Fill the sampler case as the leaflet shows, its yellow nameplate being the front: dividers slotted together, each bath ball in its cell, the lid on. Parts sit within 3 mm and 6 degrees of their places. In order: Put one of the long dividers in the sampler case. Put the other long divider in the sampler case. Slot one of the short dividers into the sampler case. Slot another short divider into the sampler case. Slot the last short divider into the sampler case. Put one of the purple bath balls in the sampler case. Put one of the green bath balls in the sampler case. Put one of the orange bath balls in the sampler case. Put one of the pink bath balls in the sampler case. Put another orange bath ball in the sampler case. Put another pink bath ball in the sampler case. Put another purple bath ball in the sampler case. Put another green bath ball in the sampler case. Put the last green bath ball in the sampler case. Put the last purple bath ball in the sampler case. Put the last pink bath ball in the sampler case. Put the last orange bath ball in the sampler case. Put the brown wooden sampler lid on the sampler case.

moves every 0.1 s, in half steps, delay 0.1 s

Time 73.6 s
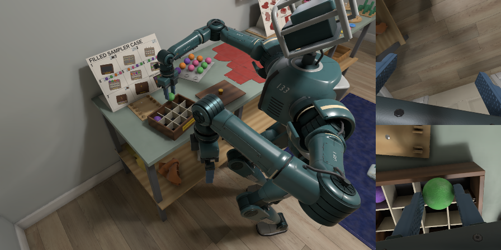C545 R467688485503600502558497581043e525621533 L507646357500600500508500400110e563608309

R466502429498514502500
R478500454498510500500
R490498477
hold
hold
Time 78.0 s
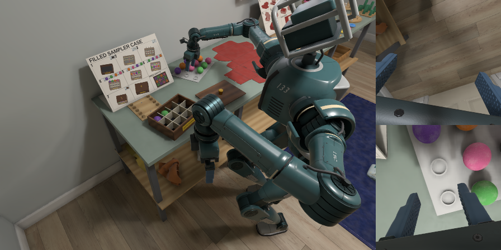C545 R494694572488599511551497586054e575632565 L507646357500600500508500400110e563608309

R460502595504496504500e455484490 Le500500500
R467500575504496504500e459486490
R477496552504498504500e471490491
R488500525
hold
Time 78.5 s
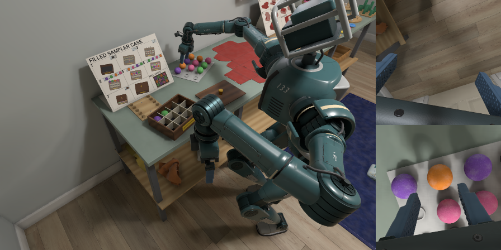C545 R486694592485598512548497588054e566630563 L507646357500600500508500400110e563608309

hold
hold
R496520502498500502500
R492540503
R492548503
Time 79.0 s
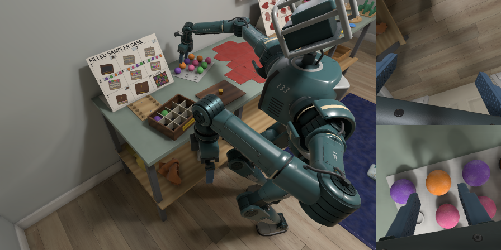C545 R485697592484598511548498588054e564630563 L507646357500600500508500400110e563608309

R494542503
R496526504
hold
hold
R500498500500500500486
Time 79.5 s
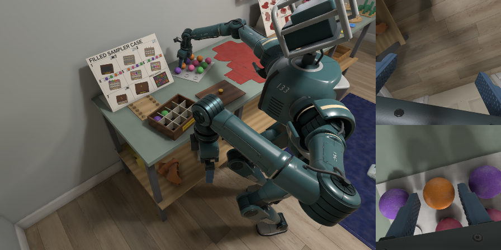C545 R483704593484598511548498588054e561631562 L507646357500600500508500400110e563608309

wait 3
R500500500500500500495
hold
hold
R500480500
R500456496
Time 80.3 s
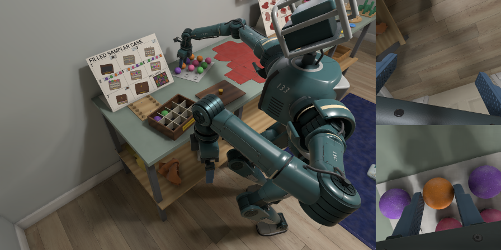C545 R483704593484598511548498588042e562631562 L507646357500600500508500400110e563608309

R499432484498502500500
R499422468498502498500
R493442439498504496500
R490470411497504494500
R487490394497504494500
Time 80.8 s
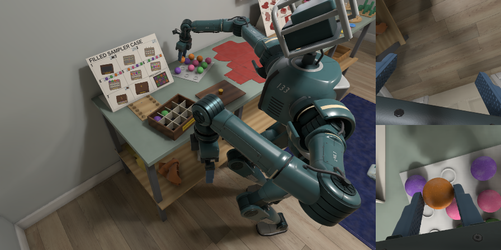C545 R482688583486598511550498586042e564628563 L507646357500600500508500400110e563608309

R486498386496506496500e483484492
R486502384494506495500e473482490
R486500384495504493500
R488502385495504493500
R488502387494504495500
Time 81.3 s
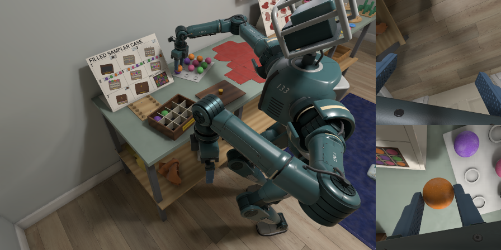C545 R479687553492599508554497584042e557625560 L507646357500600500508500400110e563608309

R486500386494506495500
R486500384495506493500
R486500384495504493500
R488502387496504496500
R488502387496504496500e442482455
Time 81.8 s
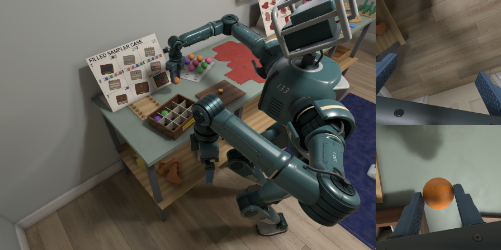C545 R475688522497600505558498581042e543622551 L507646357500600500508500400110e563608309

R488500387494506495500e440482449
R488500387494506495500
R488502390494504495500
R490500413496504496500
R493500441
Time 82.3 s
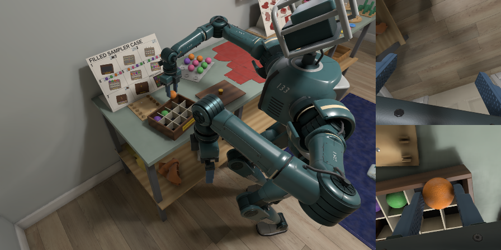C545 R472688490502600502562497578042e528619537 L507646357500600500508500400110e563608309

R496500472
R499500492498500500500
hold
hold
hold
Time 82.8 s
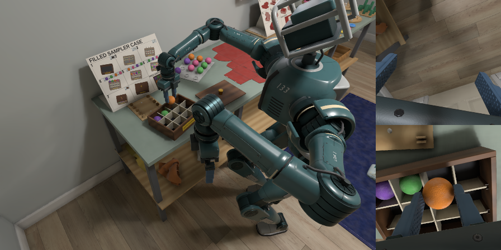C545 R472688486502600501563498578042e527619535 L507646357500600500508500400110e563608309

R500516502502500500500
R500532502502500498500
R502540500
R500540500
R500532500
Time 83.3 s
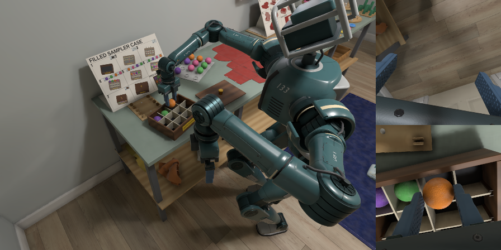C545 R472696487503600502563496578042e525622534 L507646357500600500508500400110e563608309

R500520500500500500510
R500508500500500500503
hold
hold
hold
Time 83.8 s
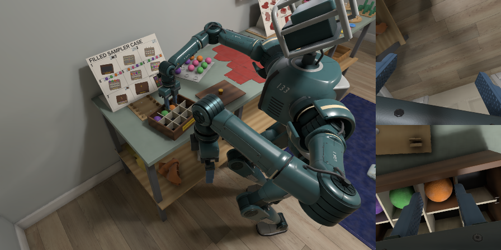C545 R472699487503600502563496578045e525624534 L507646357500600500508500400110e563608309

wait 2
R500474500
R502448502e506474503
R505442512500502502500e513472511
R509452531500504500508e522478522
R517476560500506500500
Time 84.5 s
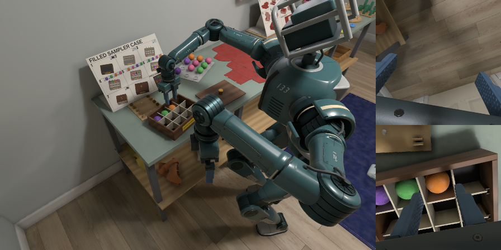C545 R472689489502600502564497577045e528618537 L507646357500600500508500400110e563608309

R523498586502508500500
R527508601502510500500
R529508603500512500500
R529510605500512500500
R527510605500510500500
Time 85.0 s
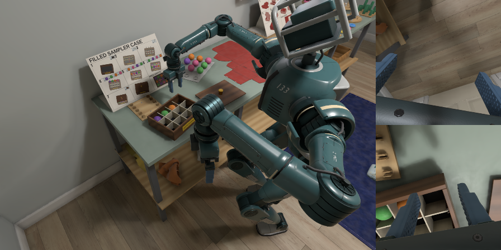C545 R480689516502600502571497570053e544622552 L507646357500600500508500400110e563608309

R527510605502510500500
R529510603502510500500e555514533
R529508605502510500500e556512529
R529508605500510500500e552516525
R529510605500510498500e548518520
